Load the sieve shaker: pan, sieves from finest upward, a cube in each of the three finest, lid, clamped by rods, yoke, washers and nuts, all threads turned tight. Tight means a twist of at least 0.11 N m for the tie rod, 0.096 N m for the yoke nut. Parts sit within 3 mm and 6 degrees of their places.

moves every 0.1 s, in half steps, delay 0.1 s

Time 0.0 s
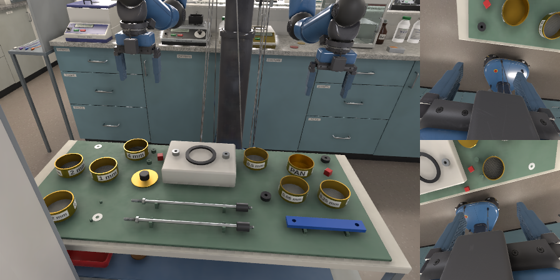C534 R451575440500600500401500512094e467541514 L590583438500600500401500512094e586548514

hold
L496510493497500500500
L487526479492498500500
L476548462484498501500
L468568445475498503500
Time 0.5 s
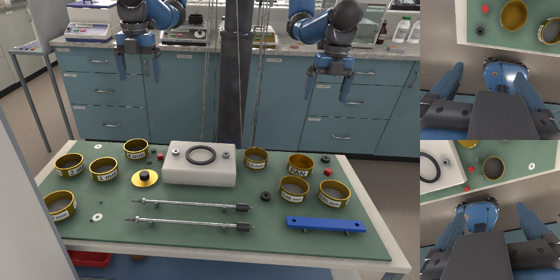C534 R451575440500600500401500512094e467541514 L587588433500600494401500511094e585548515

L462582433470496501500
L459586430469496503500
L459584430469496503500
L459582433470496504500
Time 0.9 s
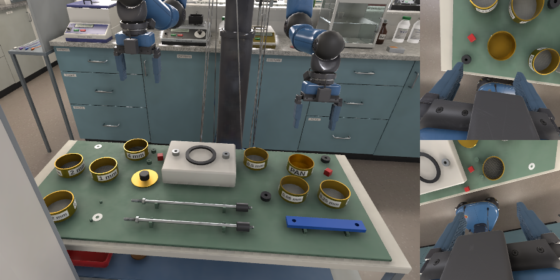C534 R451575440500600500401500512094e467541514 L578607418499596473400501508094e583548514

L468570445473496504500
L478554460479498501500
L487532479487500501500
L494510491493500501500
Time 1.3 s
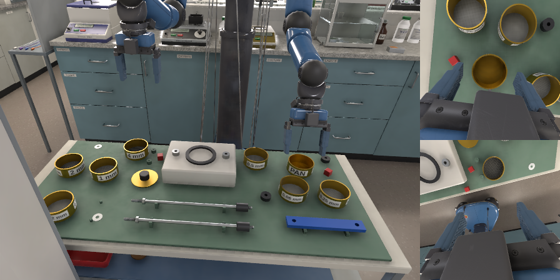C534 R451575440500600500401500512094e467541514 L573619409497591459400500507094e581547511

hold
hold
L500502500
L501516499
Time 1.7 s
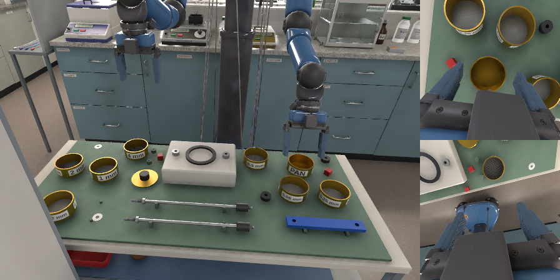C534 R451575440500600500401500512094e467541514 L573620409497591458400500507094e581547511

L503530500
L501540501
L500544503
L500534500
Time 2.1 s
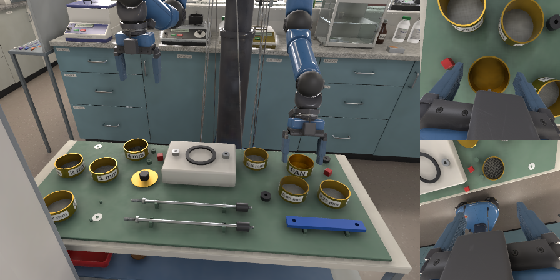C534 R451575440500600500401500512094e467541514 L573628409497591458400500507094e581545508

L500520500500500500460
L500508500500500500460
L499502501500500500460
hold
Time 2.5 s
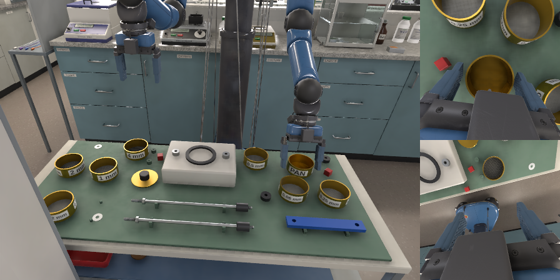C534 R451575440500600500401500512094e467541514 L573631409497591458400500506084e581544506

L501500501500500500460
L500498500500500500490
L500496503500500500490
L494480508500502500490
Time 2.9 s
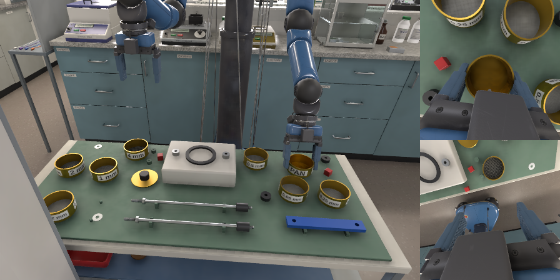C534 R451575440500600500401500512094e467541514 L573631409497591458400500507076e581545507

L486462523500506500500
R500498503 L469452554501514499500
L451448582503520500500
L437450596501522501500
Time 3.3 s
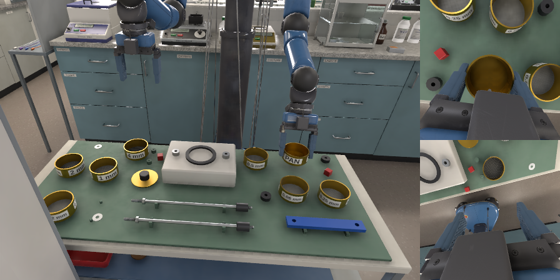C534 R451575440500600500401500512094e467541514 L567621420494591459401500516076e581551522

L430456597500524500500
L426462596500524500500
L422466594501524501500
L417468593501524501500
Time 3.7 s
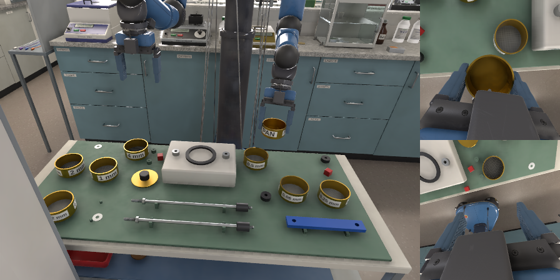C534 R451575440500600500401500512094e467541514 L551612441487591461406500533076e582555541

L417468593501526501500
L419468594500526500500
L422468591499524501500
L434474576500518503500
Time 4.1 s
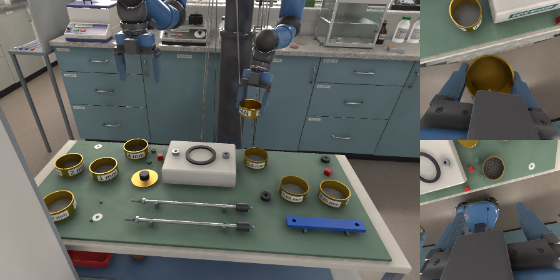C534 R451575440500600500401500512094e467541514 L533605461480591464413501550076e586556552

L453482555500514503500
L473492527
L491498508
L497500500500502500500
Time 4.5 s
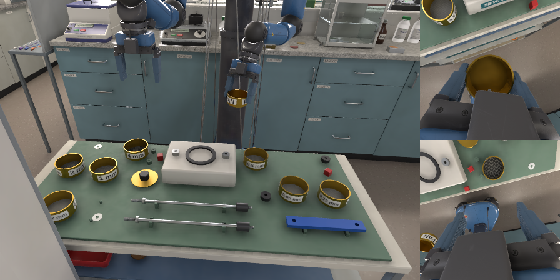C534 R451575440500600500401500512094e467541514 L527603469477591465416500555076e588555554

L500500500
hold
hold
B502499500
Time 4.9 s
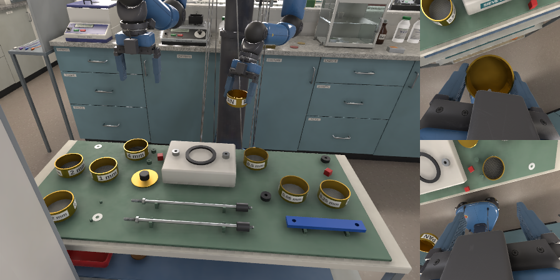C534 R451575440500600500401500512094e467541514 L527603469476591465417500556076e588555554

B506498500
B510496500
B515495500
B519493500
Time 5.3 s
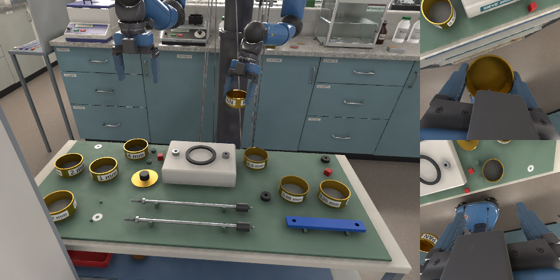C534 R450574437500600500401500512094e465541511 L525603466476591465417500556076e586555550

B523491500
B526490500
B529490500
B531489500
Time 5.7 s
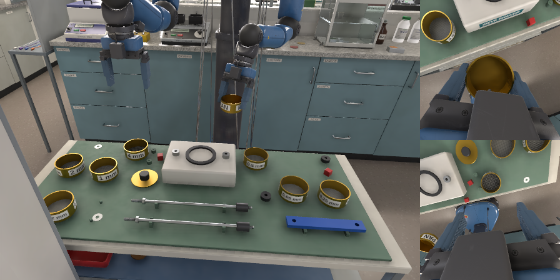C534 R444575426500600500401500512094e460541500 L519603454477591465417500556076e580555540

B533488500
B535487500
B536487500
B536486500
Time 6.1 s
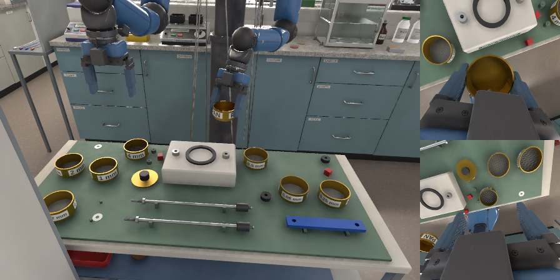C534 R436575411500600500401500512094e452541485 L512603440476591465417500556076e573555525

B535487500
B535487500
B534488500
B532488500
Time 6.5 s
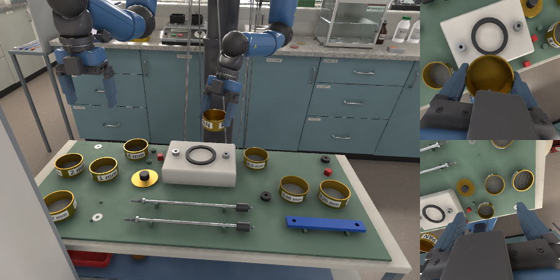C534 R429575396500600500401500512094e445541471 L504603425477591465417500556076e565555510

B529489500
B527490500
B524491500
B520493500
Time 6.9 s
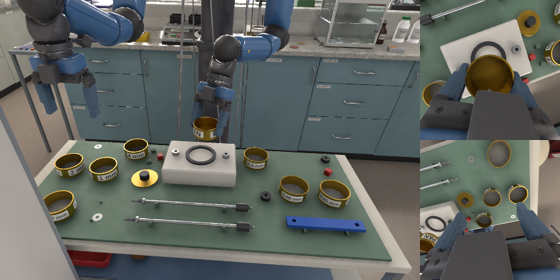C534 R423575385500600500401500512094e439541459 L498603413477591465417500556076e559555499

B516494500
B512496500
B507497500
hold
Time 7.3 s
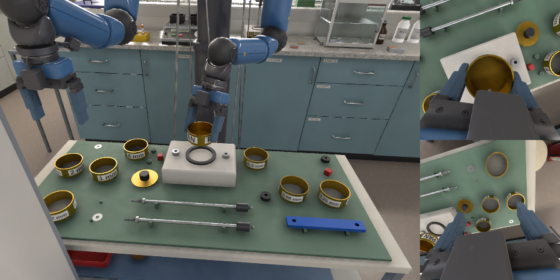C534 R420575379500600500401500512094e436541454 L496603408477591465417500556076e556555494

hold
hold
hold
hold
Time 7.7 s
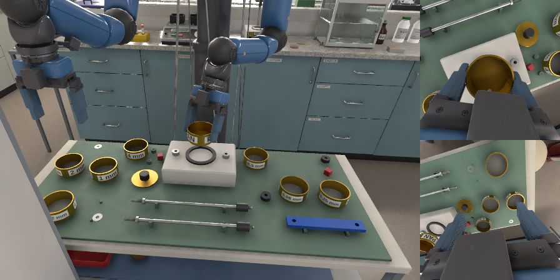C534 R420574380500600500401500512094e436541454 L496603409476591465417500556076e556555494

hold
hold
hold
hold
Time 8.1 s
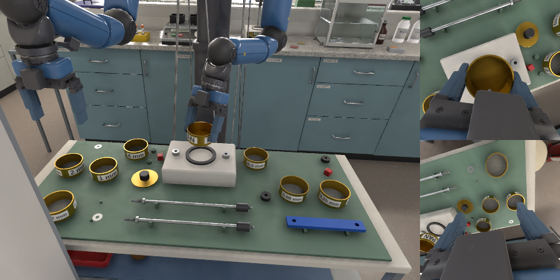C534 R420575379500600500401500512094e436541454 L496603408477591465417500556076e556555494

hold
hold
L501514501
L501530501
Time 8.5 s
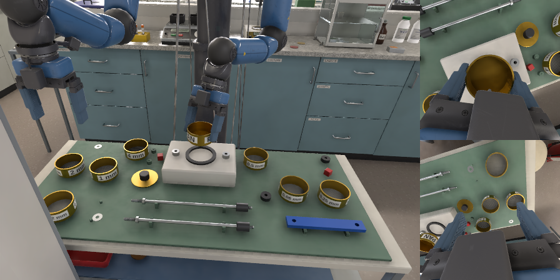C534 R420575380500600500401500512094e436541454 L496604409476591465417500556076e556555494

L500540503
L500540503
L501540501
L501536501
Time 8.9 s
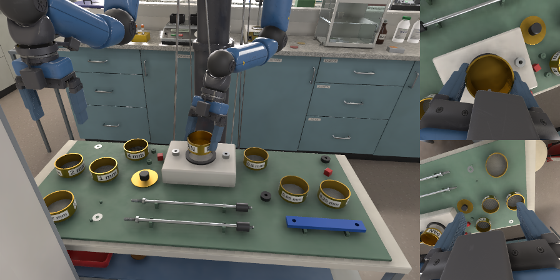C534 R420575380500600500401500512094e436541454 L496613409477591465417500556076e557555494

L500526500
L500516500
L500508500
L499502501500500500518
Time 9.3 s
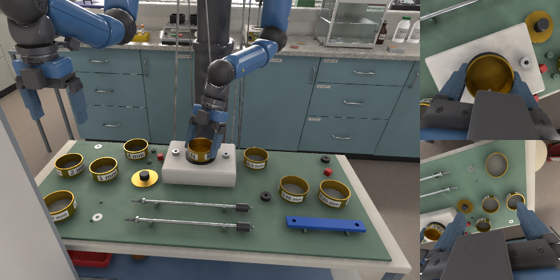C534 R420575380500600500401500512094e436541454 L496617409477591465417500555076e556555494

hold
hold
hold
L500496500
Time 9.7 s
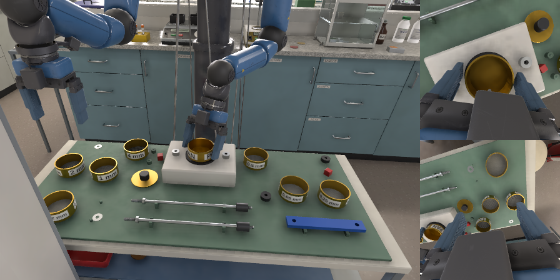C534 R420575380500600500401500512094e436541454 L496618409477591465417500556094e556555494

L501478501
L503458500
L510446496501496501500
L523442492503492503500
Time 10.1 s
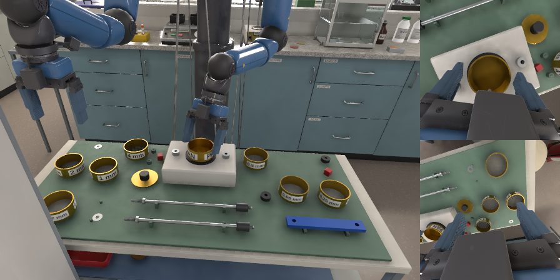C534 R420575380500600500401500512094e436541454 L497610409476591465416499555094e557555494

L555458479504484504500
L588480464506476506500
L605498458504472504500
L609510457503474503500
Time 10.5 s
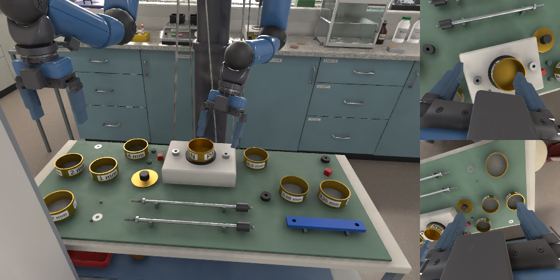C534 R420575380500600500401500512094e436541454 L513604402479591465409494540094e556555497

L608522458501476499500
L606528457499476496500
L605532455497478494500
L605534455499478493500
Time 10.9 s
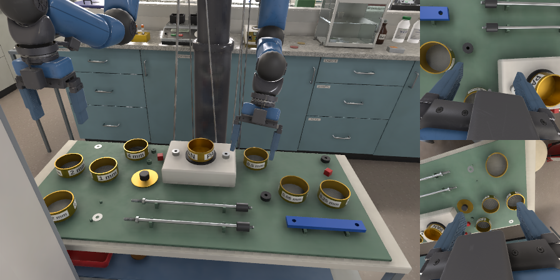C534 R420575380500600500401500512094e436541454 L537610392486591462403495524094e554555494

L605536458499478493500
L598538460496478493500
L578534468496482496500
L552526479497488497500
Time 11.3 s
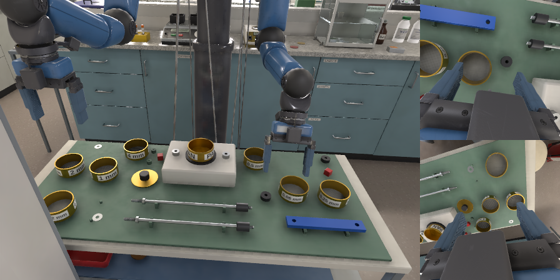C534 R420575380500600500401500512094e436541454 L557617384495591459400499509094e554556488

L526514489
hold
hold
hold
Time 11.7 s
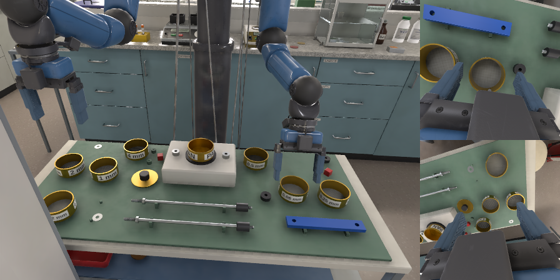C534 R420575380500600500401500512094e436541454 L560619382497591458400500507094e554555486

L501500501
hold
L501508501499498499500
L503524503
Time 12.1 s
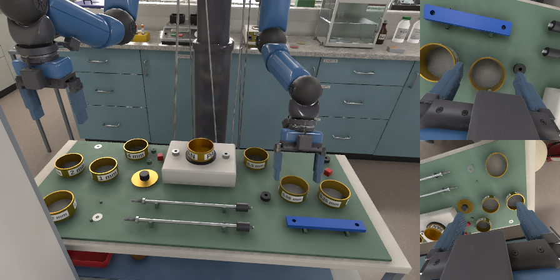C534 R420575380500600500401500512094e436541454 L561620383498591458400500506094e554555486

L504538504
L503544503
L500540500
L500528500
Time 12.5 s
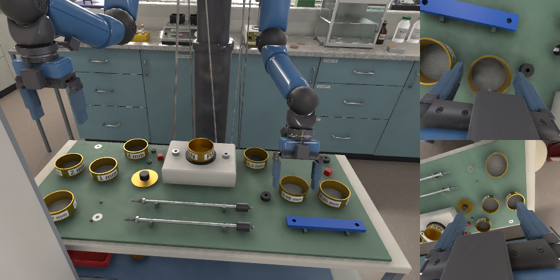C534 R420575380500600500401500512094e436541454 L561629383498591458400500506094e554555485

L500514500500500500460
L500504500500500500460
L500500500500500500460
hold
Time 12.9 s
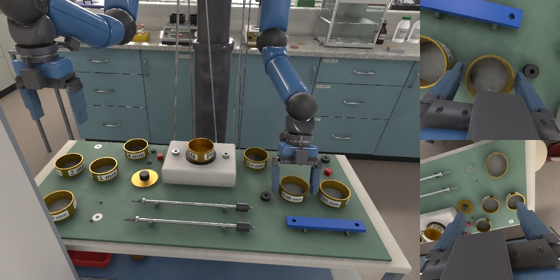C534 R420575380500600500401500512094e436541454 L561631383498591458400500506090e554555484

L500498500500500500460
L500498500500500500460
L500498500500500500490
L500498500500500500490
L497488503500502500490
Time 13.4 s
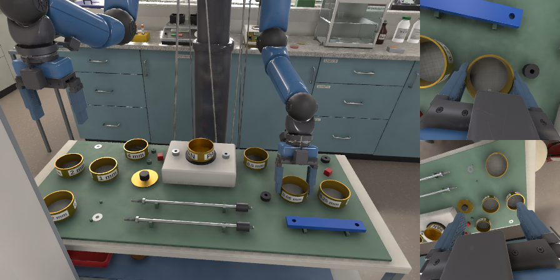C534 R420575380500600500401500512094e436541454 L561631383498591458400500506075e554555484

L489468508500504500500
L467448518500508500500
L439434532501516501500
L415430542503520503500
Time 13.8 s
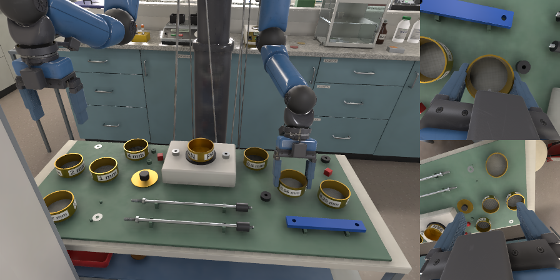C534 R420575380500600500401500512094e436541454 L556623386496591458401500511075e553556490

L401436542501522504500
L395444539501524504500
L392450539501524504500
L389454539500524503500
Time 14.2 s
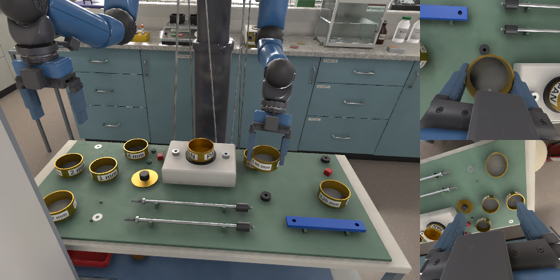C534 R420575380500600500401500512094e436541454 L535609395487591461404498527075e555555497

L387462539500524503500
L385472540500526500500
L382484540499528499500
L397496535497524497500
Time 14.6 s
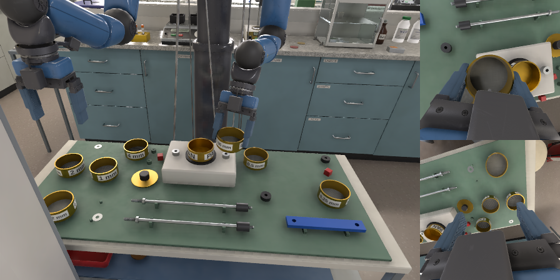C534 R420575380500600500401500512094e436541454 L510602404481591463410499545075e557555496

L423506528499518499500
L452508517500512500500
L479504507
hold
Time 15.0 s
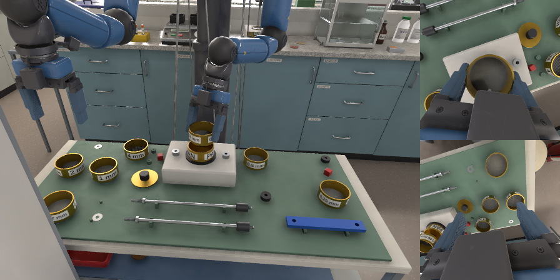C534 R420575380500600500401500512094e436541454 L496603409478591465416501555075e556555494

hold
hold
hold
L501518501500502500500
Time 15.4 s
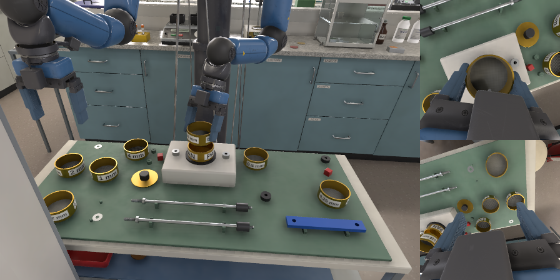C534 R420575380500600500401500512094e436541454 L496603409477591465416500555075e556555494

L501534501
L501534501499500501500
L501522501
L501510501
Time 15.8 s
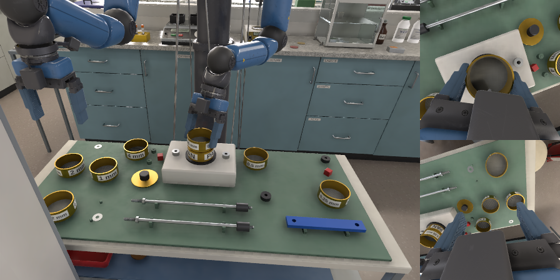C534 R420575380500600500401500512094e436541454 L496610409477591465417500555075e557555494

L500502500500500500519
hold
hold
hold
hold
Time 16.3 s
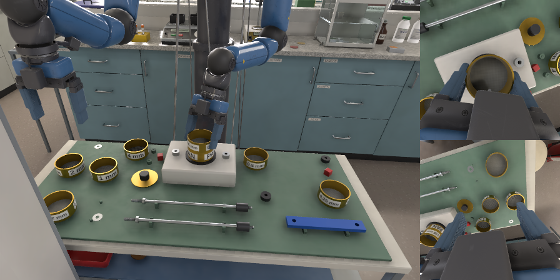C534 R420575380500600500401500512094e436541454 L496610409477591465417500555080e557555494

L500500500
R503500503500500500460 L500496500
R514512517497498500460 L501476501
R531528534494494500460 L501456501
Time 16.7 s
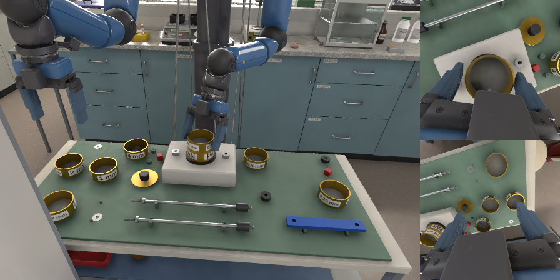C534 R420575380500600500401500512094e437542456 L496609409477591465417500555094e557555494

R551544557494492500500 L513444502503500500500
R566554575493490499460 L533444502504502501460
R573558585494488500468 L568464500508504503460
R574558587497488500500 L602486501511504503460
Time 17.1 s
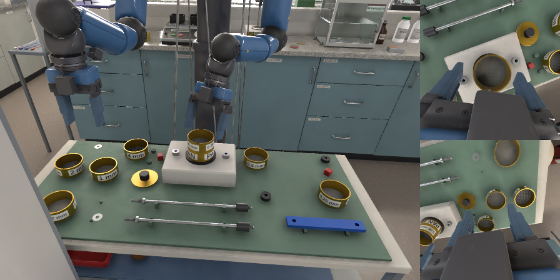C534 R432586394501600495400501505048e443551475 L501598409475591467417498556094e557555496

R573558585501490499500 L617506499508506500500
R573558588504490496500 L619520498506508497500
R573556588506488497500 L617530497506510494460
R572556587506488497500 L616534495506510492470
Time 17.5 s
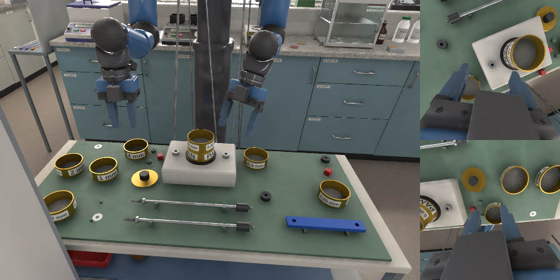C534 R449598413502600496400502497038e447555496 L526600409473593474421494560061e555555502

R573558585506492497500 L616538495504510490500
R573562583506494497500 L617540494501510490500
R573568574503502500500 L617540494501510490500
R569574561501510501500 L617540497504512490500
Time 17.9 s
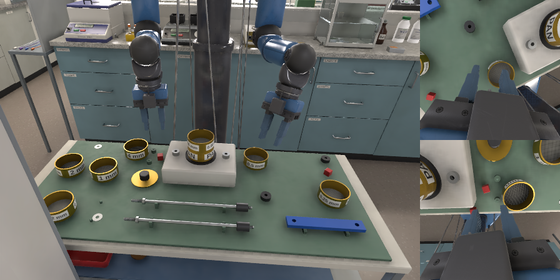C534 R465612431503600500400503491038e444555510 L552608407477595479425497566038e552555498

R555568539501516501500 L617540494504512490500
R537552517500518503500 L617542494504510490500
R518528504500512503500 L615546494504510490500
L609546494504512490500
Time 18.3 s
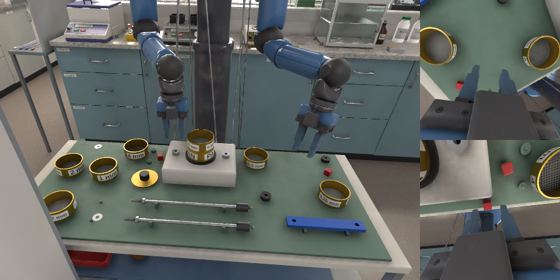C534 R475625439500600500400500502038e443555511 L577617406480597483431499573038e555555487

L586538496503510492500
R500500500 L561528499503506494500
L531514500
L508504500
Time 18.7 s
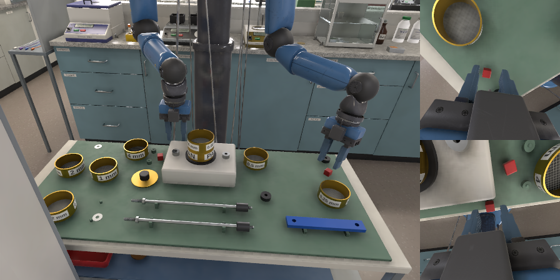C534 R476625439500600500400500503038e443555511 L594624406483598486436499577038e560555480

L500500500500500497500
hold
R500502500
R500512500
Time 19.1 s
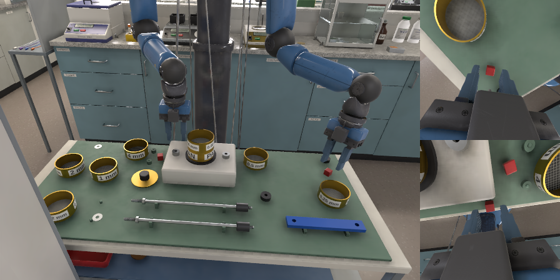C534 R476625439500600500400500503038e443555511 L594624406484598487436500577038e560555480

R500526500
R500532500
R500532500
R501526501
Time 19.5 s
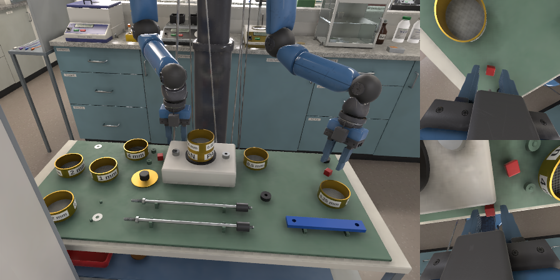C534 R476631439500600500400500503038e444555509 L594624406484598486436500577038e560555480

R501516501499502499471
R500506500
R499502501500500500500
hold
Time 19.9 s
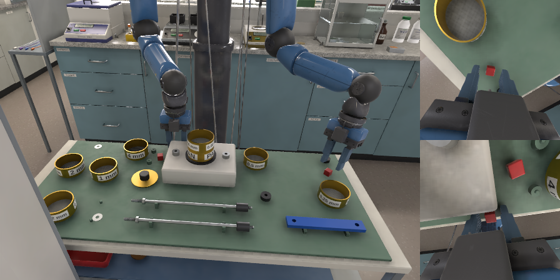C534 R476634439500600500400500504038e444555509 L594624405484598487436500577038e560555480

R500498500
hold
hold
R500500500
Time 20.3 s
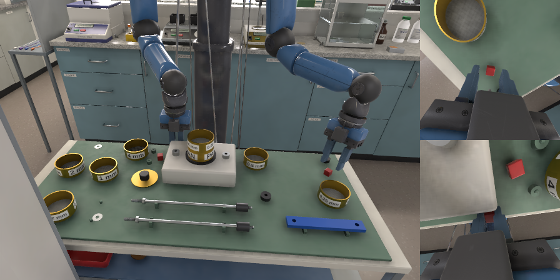C534 R476634439500600500400500504017e444555509 L594624405484598487436500577038e560555480

R500496500
R501478501
R507456504503502500500
R520428503504504499500
R531406497504504499500
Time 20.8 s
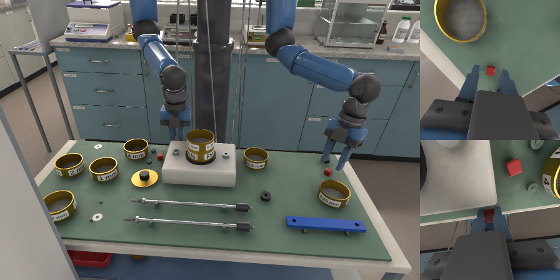C534 R477627439500600501400500505017e443555510 L594624405484598487436500577038e560555480

R537398483504502499500
R538402465
R541412442
R543426427500498500500
